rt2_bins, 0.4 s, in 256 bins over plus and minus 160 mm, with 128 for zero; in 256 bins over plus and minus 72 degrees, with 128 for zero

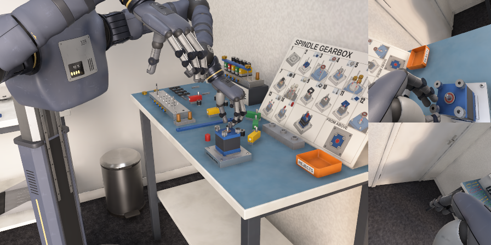R 559 -182 384, 0 0 -100, 100 0 0, 96, tips 15 -12 123, 21 106 124, 4 106 125, -13 107 122, -28 104 102. L 495 227 114, -1 1 -100, -100 8 1, 16, tips 15 -31 124, 24 -62 126, 6 -63 125, -10 -41 61, -22 -40 55. Base. Camera 939 -806 575, -47 80 -38, 87 49 -5

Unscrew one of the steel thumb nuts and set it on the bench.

0 128 128 128 128 128 128 0 128 128 128 128 128 128 128 128 128 128 128 128 128 128 128 127 129 127 128 128 76 212 128 128 128 128 128 128 128 128 128 128 128 130 129 129 132 128 128 128
